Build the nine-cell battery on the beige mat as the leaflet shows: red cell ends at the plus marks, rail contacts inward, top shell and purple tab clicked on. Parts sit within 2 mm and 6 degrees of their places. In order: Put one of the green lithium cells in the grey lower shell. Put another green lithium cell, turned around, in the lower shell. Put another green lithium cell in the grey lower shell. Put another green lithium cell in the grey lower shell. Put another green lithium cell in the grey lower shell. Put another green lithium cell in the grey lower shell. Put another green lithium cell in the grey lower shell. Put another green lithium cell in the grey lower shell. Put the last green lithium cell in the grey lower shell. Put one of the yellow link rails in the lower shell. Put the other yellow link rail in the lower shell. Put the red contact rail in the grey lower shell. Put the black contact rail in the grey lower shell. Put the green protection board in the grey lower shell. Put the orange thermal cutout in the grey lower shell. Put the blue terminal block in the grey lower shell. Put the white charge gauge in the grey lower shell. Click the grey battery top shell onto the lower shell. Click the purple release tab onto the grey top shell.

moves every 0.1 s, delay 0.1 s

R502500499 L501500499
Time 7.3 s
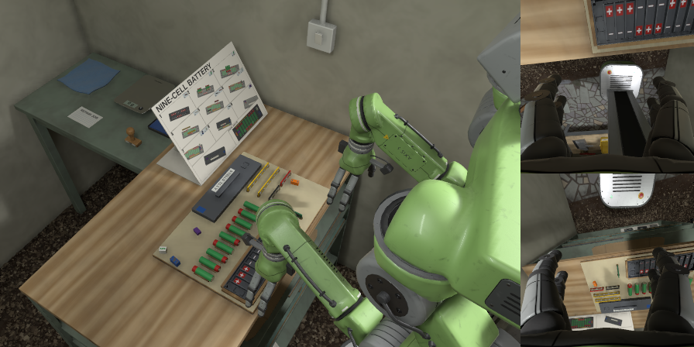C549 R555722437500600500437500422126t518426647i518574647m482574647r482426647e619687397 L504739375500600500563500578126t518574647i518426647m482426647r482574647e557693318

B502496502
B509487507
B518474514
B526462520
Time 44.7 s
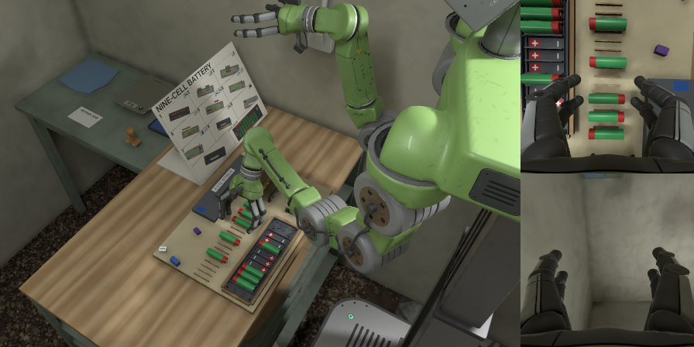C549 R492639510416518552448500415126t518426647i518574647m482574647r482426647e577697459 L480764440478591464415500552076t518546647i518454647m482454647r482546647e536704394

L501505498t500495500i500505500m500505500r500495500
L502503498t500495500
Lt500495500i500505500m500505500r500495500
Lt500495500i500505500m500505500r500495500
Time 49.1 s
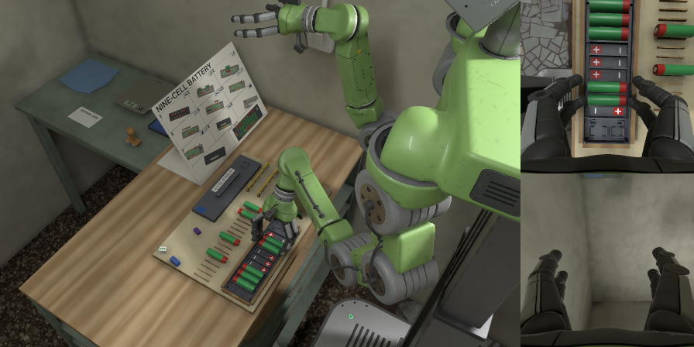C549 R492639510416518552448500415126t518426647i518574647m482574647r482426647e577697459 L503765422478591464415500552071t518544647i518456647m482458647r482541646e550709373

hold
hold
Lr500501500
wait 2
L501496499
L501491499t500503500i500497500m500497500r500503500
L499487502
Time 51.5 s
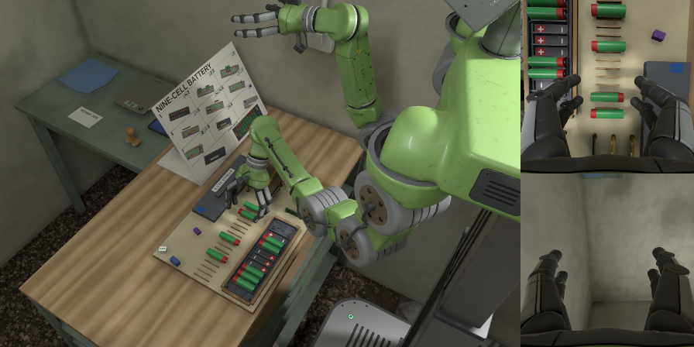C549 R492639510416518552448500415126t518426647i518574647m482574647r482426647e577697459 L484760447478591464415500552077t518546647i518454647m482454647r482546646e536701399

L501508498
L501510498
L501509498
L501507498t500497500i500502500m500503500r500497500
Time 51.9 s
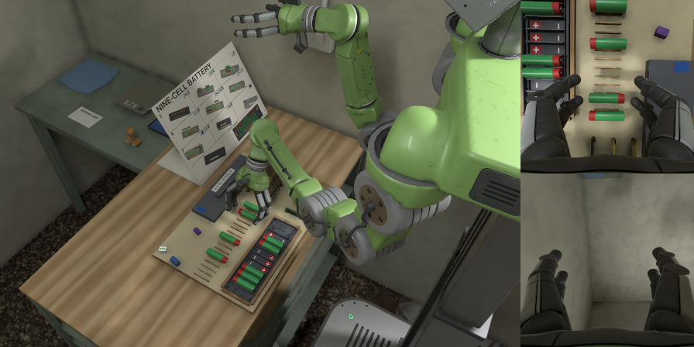C549 R492639510416518552448500415126t518426647i518574647m482574647r482426647e577697459 L484764447478591464415500552077t518546647i518454647m482454647r482546646e536702399

L501505498t500495500i500504500m500505500r500495500
L502503497t500495500m500505500r500495500
Lt500495500i500505500m500505500r500495500
Lt500495500i500505500m500505500r500495500
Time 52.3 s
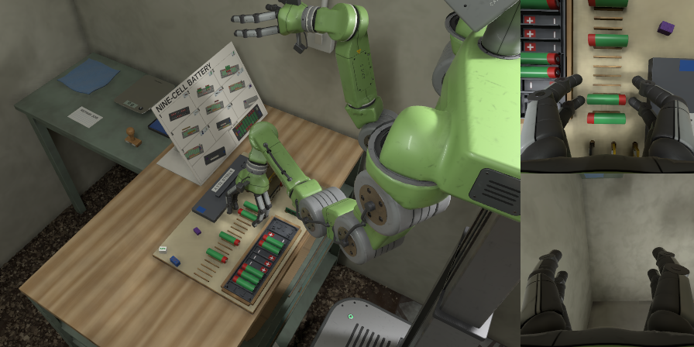C549 R492639510416518552448500415126t518426647i518574647m482574647r482426647e577697459 L484766447478591464415500552069t518542647i518457647m482458647r482542646e536702399

L501500498i500505500m500505500
Lt500499500i500502500m500502500
L501499498t500495499i500508499m500509499r500491499
L501493498t500490498i500515497m500516497r500484497
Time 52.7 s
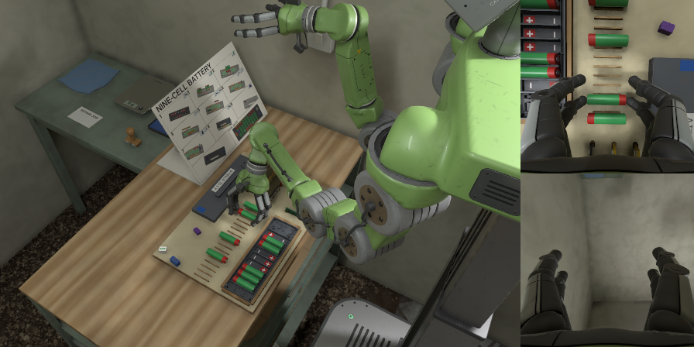C549 R492639510416518552448500415126t518426647i518574647m482574647r482426647e577697459 L484766447478591464415500552061t518538647i518461647m482460647r482539646e536702399

L502487498t500488498i500517497m500519497r500481497
L504481496t500503501i500496501m500502501r500499501
L508479492500500501500i500490502m500502501r500499501
L516484484501500502500
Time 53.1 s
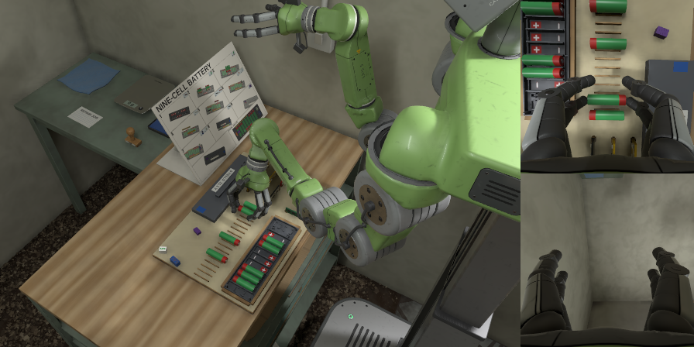C549 R492639510416518552448500415126t518426647i518574647m482574647r482426647e577697459 L485760446478591464415500553044t518531646i518471646m482461647r482539647e537701397

L525491477501500502500r500497499
L532497470501500502500m500504499r500496499
L536499466501500503500r500495499
L535502468501499503500
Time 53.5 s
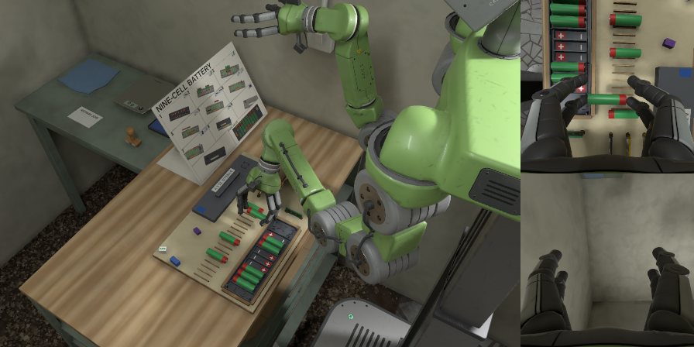C549 R492639510416518552448500415126t518426647i518574647m482574647r482426647e577697459 L495756437474591467415495553057t518537647i518464647m482461647r482539647e546705383

L530505473500499502500m500504499r500495500
L520511482500500501500m500505499
L511516489r500494500
L505515495m500506500
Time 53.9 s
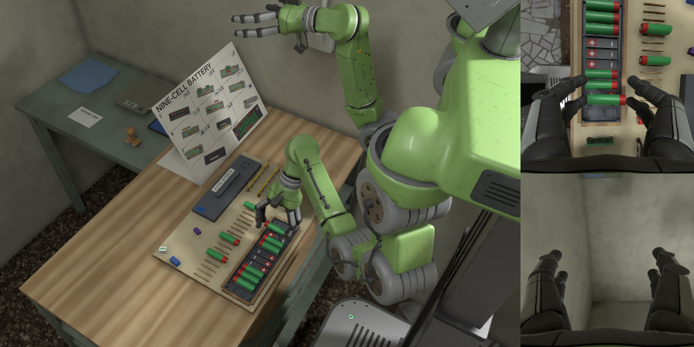C549 R492639509416518552448500415126t518426647i518574647m482574647r482426647e577697459 L505759428471591469415492553057t518537647i518463647m482461646r482539647e551709373

L502511498
L502506499r500493500
Lm500507499r500493499
hold
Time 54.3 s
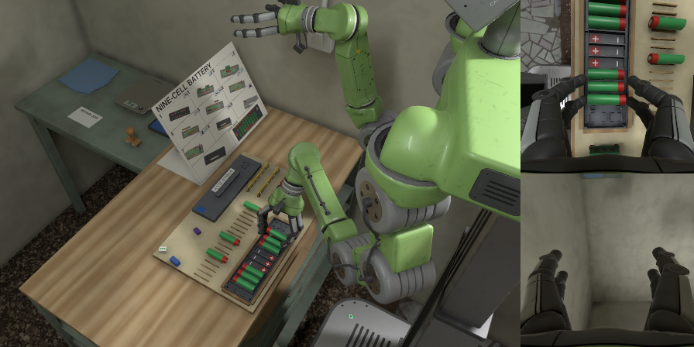C549 R492639510416518552448500415126t518426647i518574647m482574647r482426647e577697459 L506763427472590468415492552057t518537647i518463647m482461647r482539647e551710373

Lr500493499
Lm500508499
Lr500492499
L500501500
L500502500500500501500m500509499
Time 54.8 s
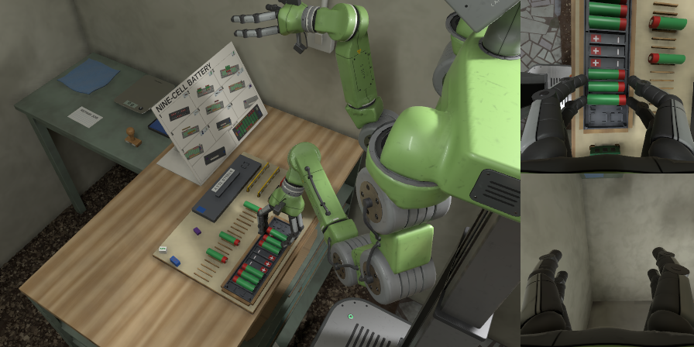C549 R492639510416518552448500415126t518426647i518574647m482574647r482426647e577697459 L506763427472590468415492552057t518537647i518463647m482461647r482538647e551710373

L501503500r500491499
L502503499
L503502498
L503501497m500510499r500491498
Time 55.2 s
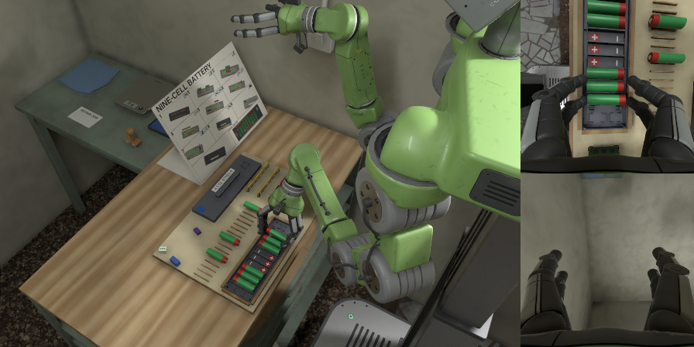C549 R492639510416518552448500415126t518426647i518574647m482574647r482426647e577697459 L506764427471590468415491552057t518537647i518463647m482461647r482538647e551710373

L502501498499500498500
L500502499498500496500t500503500i500497500m500507499r500493499
L499502500497500495500t500507500i500493500m500502499r500498499
L499502500497500496500t500507500i500493500r500499500
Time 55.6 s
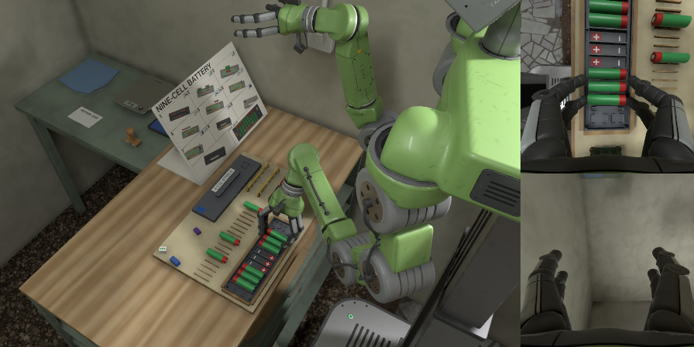C549 R492639510416518552448500415126t518426647i518574647m482574647r482426647e577697459 L506764427474591466415496553060t518538647i518462647m482461647r482538646e550710375

Lm500501500r500500499
L501500499500500499500m500500501r500501500
Lm500499500r500501500
Lm500499500r500502500
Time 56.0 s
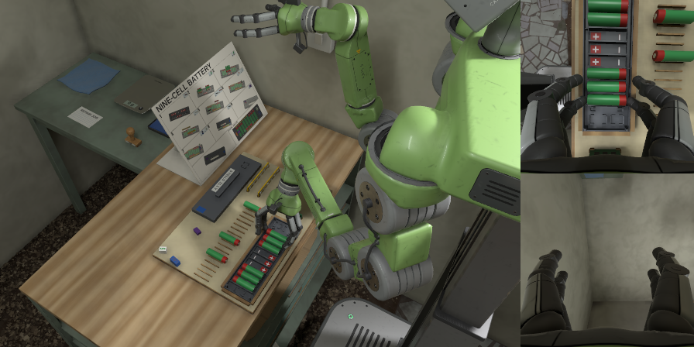C549 R492639510416518552448500415126t518426647i518574647m482574647r482426647e577697459 L506765428477591464415500553071t518544647i518457647m482460647r482540646e550709376

Lm500497500
Lm500496500r500503500
hold
L501499499
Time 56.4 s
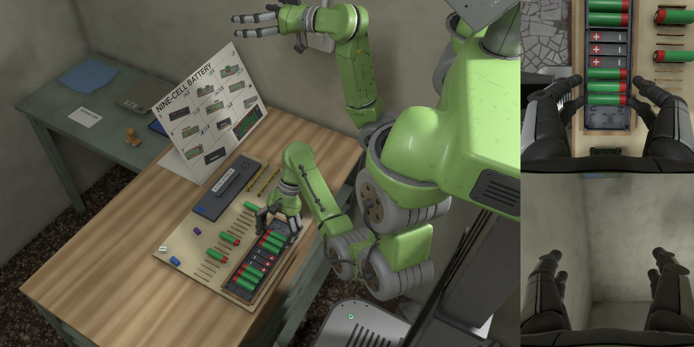C549 R492639510416518552448500415126t518426647i518574647m482574647r482426647e577697459 L506765427477591464415500553071t518544647i518456647m482457647r482543646e550709376

L501496499
L501492499t500502500i500497500m500497500r500503501
L500488501t500503500
L496485506r500503500
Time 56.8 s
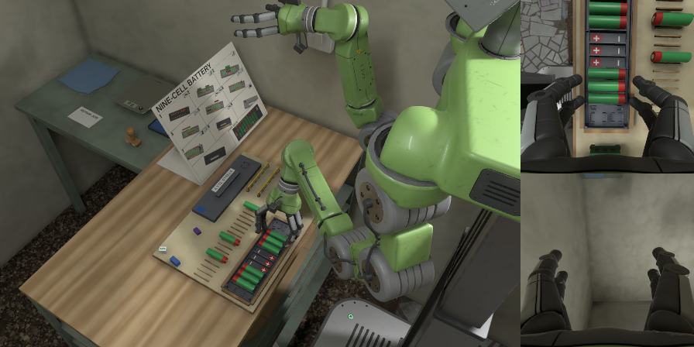C549 R492639510416518552448500415126t518426647i518574647m482574647r482426647e577697459 L506761428477591465415499553075t518545647i518455647m482455647r482545647e550708376

L490488516t500501500
L483493527
L477497537
L474499541500500500500
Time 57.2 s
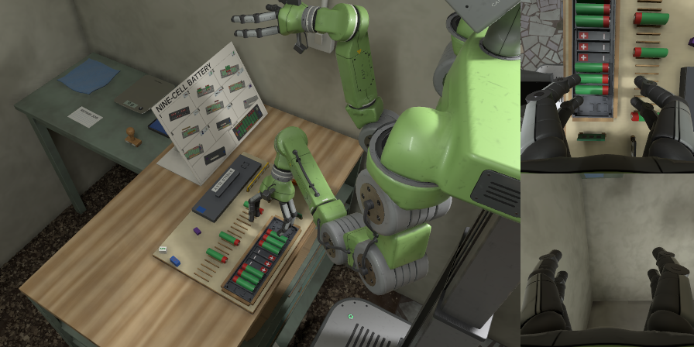C549 R492639509416518552447500415126t518426647i518574647m482574647r482426647e577697459 L499758438478590464415500553077t518546647i518454647m482454647r482547646e544704388

L475501538
L479503531
L487503520
L494501510
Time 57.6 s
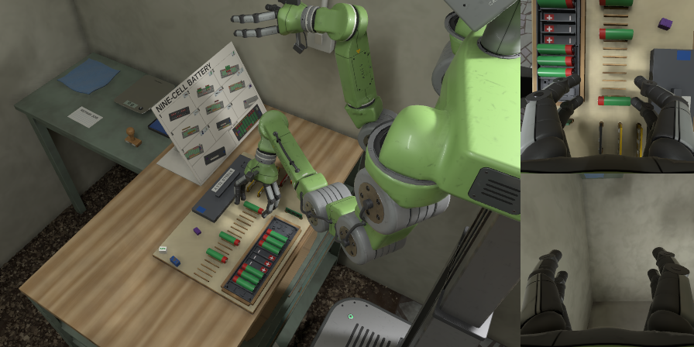C549 R492639510416518552447500415126t518426647i518574647m482574647r482426647e577697459 L489759453478590463415501552077t518546647i518454647m482454647r482547646e537699403

L499500502
hold
L501500497
hold
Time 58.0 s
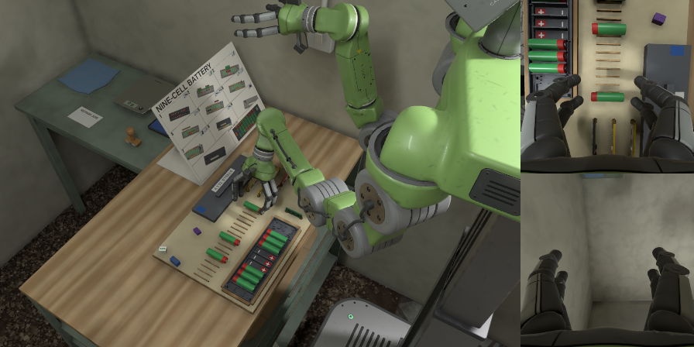C549 R492639510416518552448500415126t518426647i518574647m482574647r482426647e577697459 L489759454478591464415500552077t518546647i518454647m482454647r482547646e536699404

hold
hold
L501502498
L501506498
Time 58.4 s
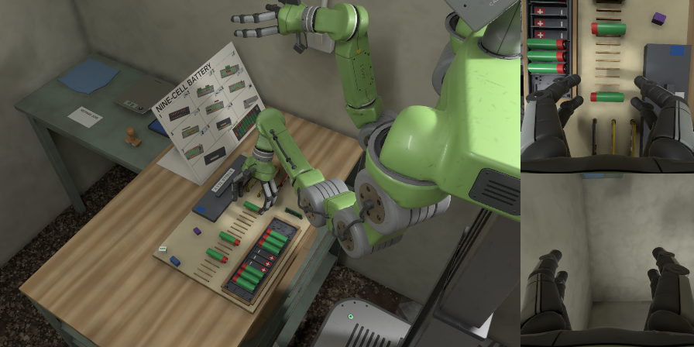C549 R492639510416518552448500415126t518426647i518574647m482574647r482426647e577697459 L489760454478591464415500552077t518546647i518454647m482454647r482547646e536699404

L501509497
L501510497
L501509497
L501507498t500497500i500503500m500503500r500497500
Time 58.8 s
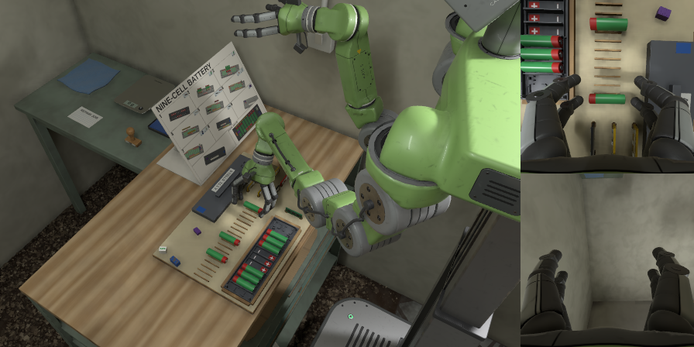C549 R492639510416518552448500415126t518426647i518574647m482574647r482426647e577697459 L489764454478591464415500552077t518546647i518454647m482454647r482547646e536700404

L501505497t500495500i500505500m500505500r500495500
L501502497r500495500
Lt500495500i500505500m500505500r500495500
Lt500495500i500505500m500505500r500495500
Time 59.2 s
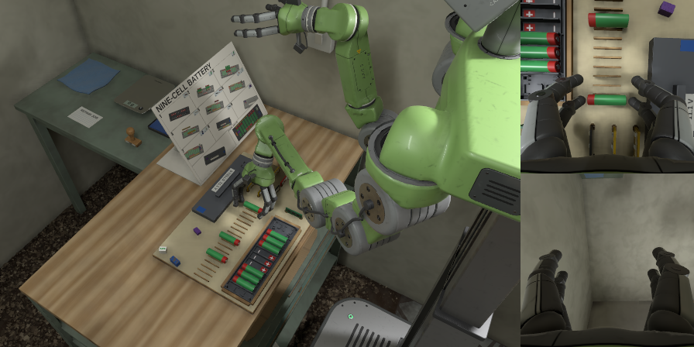C549 R492639510416518552448500415126t518426647i518574647m482574647r482426647e577697459 L488765454478591464415500552067t518541647i518458647m482459647r482542646e536700404

Lt500499500i500501500m500501500r500499500
Lt500495499i500507499m500508499r500492499
Lt500491498i500514498m500515498r500485498
L501493498t500485497i500522496m500522496r500478496
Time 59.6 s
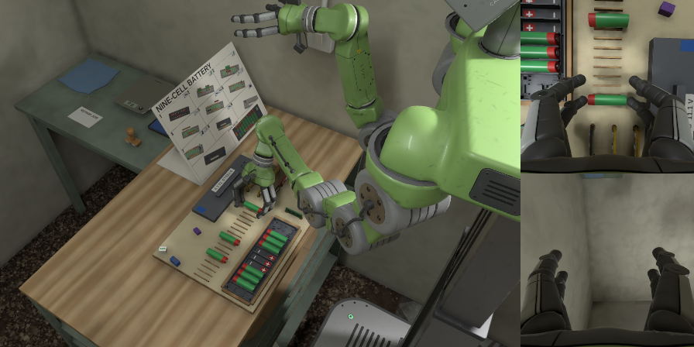C549 R492639510416518552448500415126t518426647i518574647m482574647r482426647e577697459 L488765454478591464415500552054t518535646i518466646m482462646r482539646e536700404

L502487497t500502501i500497501m500502501r500498501
L502481495
L503479490i500487502m500502500
L505483479500499501500r500497500
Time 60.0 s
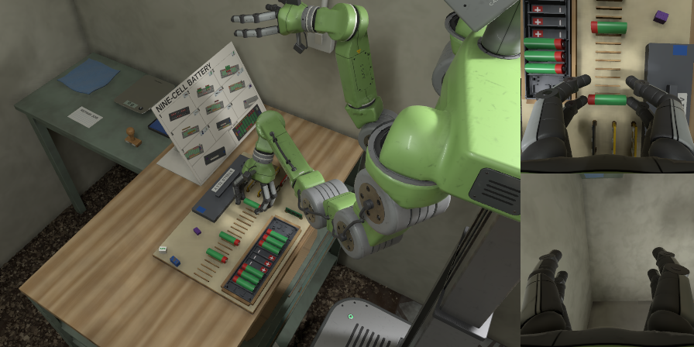C549 R492639510416518552448500415126t518426647i518574647m482574647r482426647e577697459 L489759453477591465415499553055t518536647i518465647m482461647r482539647e537700402

L508491467500499501500r500496500
L510495455501500502500m500504500
L512497447501500502500m500504499r500495499
L514500443500500503500r500495499
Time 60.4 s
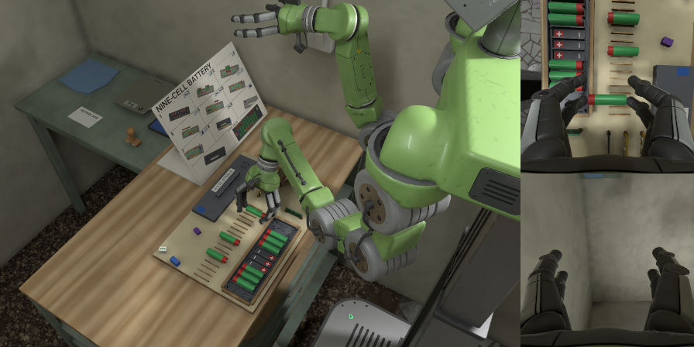C549 R492639510416518552448500415126t518426647i518574647m482574647r482426647e577697459 L492755436475591467415496552058t518537647i518463647m482461647r482539647e543705386

L513502444500500503500m500505499
L511504451500500502500r500495499
L509507461500500501500m500506500r500494499
L507512475499499501500
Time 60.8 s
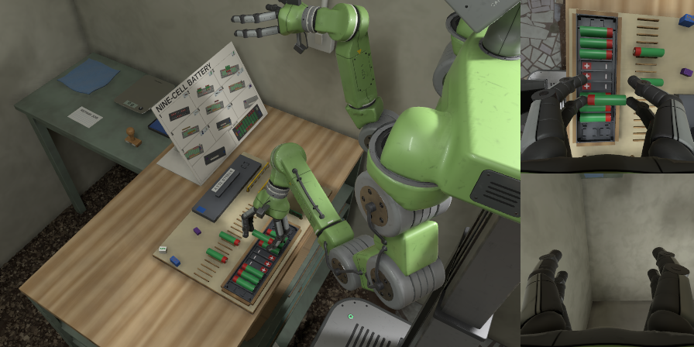C549 R492639509416518552448500415126t518426647i518574647m482574647r482426647e577697459 L497756416472591469415492553058t518537647i518463647m482461646r482538647e552709367

L504516486499499501500
L502515494m500507499
L502511498r500494499
L502506499m500508499r500493500
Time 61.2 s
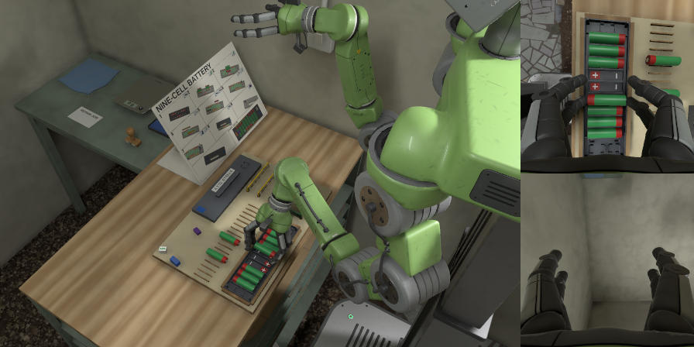C549 R492639510416518552448500415126t518426647i518574647m482574647r482426647e577697459 L497762413472590468415492552058t518537647i518463647m482461647r482538646e554711364

hold
L501500499m500508499
Lr500492499
Lm500509499
L501502500
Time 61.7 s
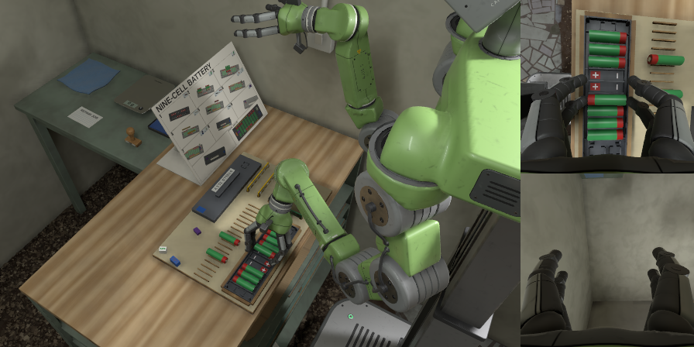C549 R492639509416518552448500415126t518426647i518574647m482574647r482426647e577697459 L497762413472590467415492552058t518537647i518463647m482461647r482539647e554711364

L500503500500501499500r500491499
L500503499
L501503499500500500500m500510499
L503502498
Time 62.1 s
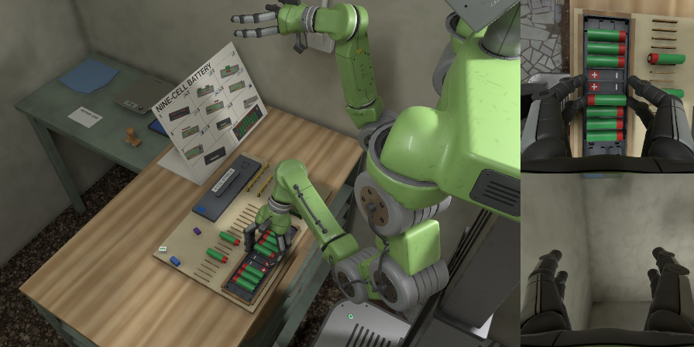C549 R492639510416518552448500415126t518426647i518574647m482574647r482426647e577697459 L497763413472590468415493552058t518537647i518463647m482461647r482538647e553711364

L504502498r500490499
L503502498499500498500m500511499r500490498
L501502499498500496500t500503500i500497500m500508500r500493499
L499502500497500496500t500507500i500493500m500502500r500497499
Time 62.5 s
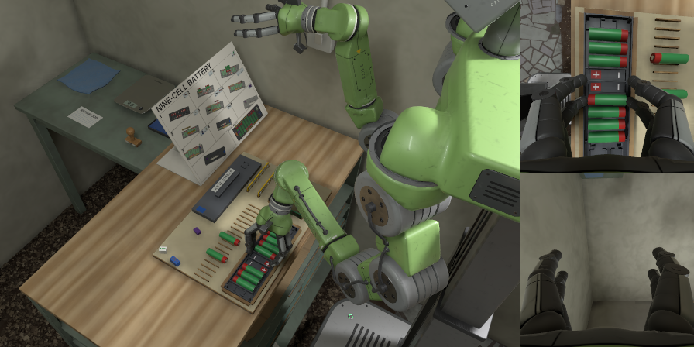C549 R492639509416518552448500415126t518426647i518574647m482574647r482426647e577697459 L498764413474591467415495552058t518537647i518463647m482462647r482539647e553711365

L499502500497500496500m500501500r500498499
Lm500500499r500499499
Lm500500499r500500499
Lm500499500
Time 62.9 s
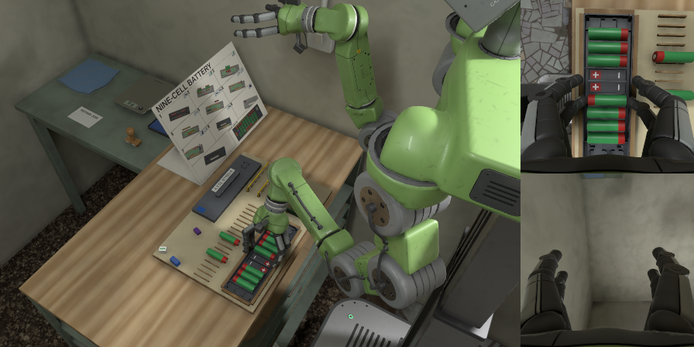C549 R492639510416518552448500415126t518426647i518574647m482574647r482426647e577697459 L497765413478591464415500552071t518544647i518457647m482461647r482540646e552710367

Lm500498500r500501500
Lm500498500r500502501
L501499499m500497500
L501496500m500497500r500503501
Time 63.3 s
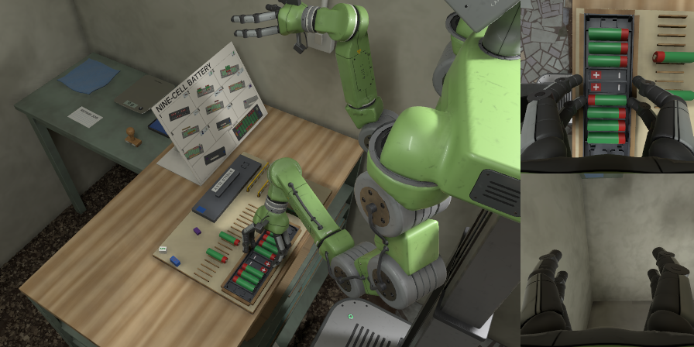C549 R492639509416518552448500415126t518426647i518574647m482574647r482426647e577697459 L497765413478591464415500552071t518544647i518457647m482459646r482541646e552710367

L501492500t500502500i500498500m500496500r500504500
L498488501t500503500i500497500m500496500r500504500
L494485502
L484488507
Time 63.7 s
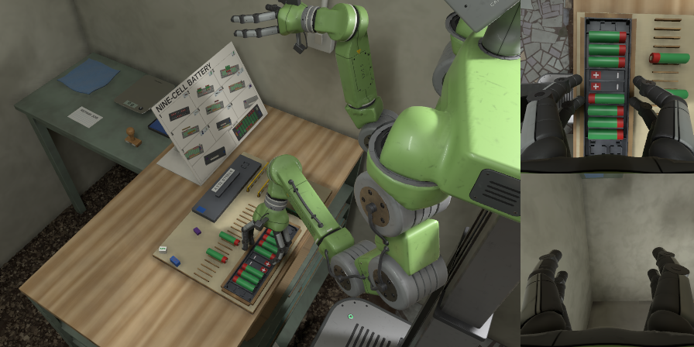C549 R492639510416518552448500415126t518426647i518574647m482574647r482426647e577697459 L496761414478591464415500552075t518546647i518455647m482455647r482545647e551709368

L474494512
L464498517
L461500519
L463501518
